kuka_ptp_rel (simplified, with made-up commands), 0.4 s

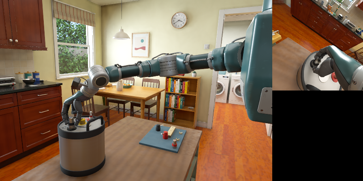R joints 81 18 -92 71 56 -55 62, 692 45 1042, -2 15 -99, 100 9 -1, 27, tips 14 26 124, 24 68 125, 6 68 125, -10 41 61, -22 40 54. Torso joints 827. Base. Camera 147 522 1310, 46 -87 -19, -88 -47 2

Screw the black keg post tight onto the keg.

PTP_REL {A1 -2.35, A2 -0.59, A3 6.03, A4 -11.34, A5 28.47, A6 5.09, A7 -54.73}
GRIP(28.1)
SET_index({index_x -1.0, index_y 0.9, index_z 0.0})
SET_ring({ring_x 0.1, ring_y -0.1, ring_z 1.2})
SET_little({little_x 0.3, little_y -0.5, little_z 2.1})
